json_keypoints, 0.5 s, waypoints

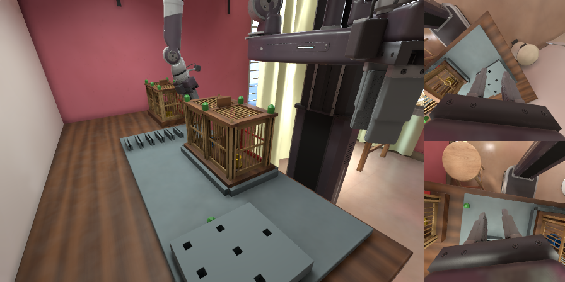R 288 -346 912, -36 5 -93, -31 94 17, 34. L 367 340 1045, 1 0 -100, 71 71 0, 34. Base. Camera 650 434 1137, -45 -79 -43, -86 51 -3
{"right": {"points": [331.7, -351.0, 1023.9, 296.4, -370.8, 907.8, 279.6, -320.2, 916.8]}, "left": {"points": [365.9, 339.5, 1165.3, 385.8, 358.8, 1045.4, 347.3, 320.2, 1045.2]}, "base": [0.0, 0.0, 0.000]}

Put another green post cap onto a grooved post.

{"right": {"points": [346.5, -429.0, 955.7, 292.9, -456.0, 848.3, 292.2, -402.0, 848.7]}, "left": {"points": [365.9, 339.1, 1165.3, 385.7, 358.4, 1045.4, 347.2, 319.8, 1045.2]}, "base": [0.0, 0.1, 0.000]}
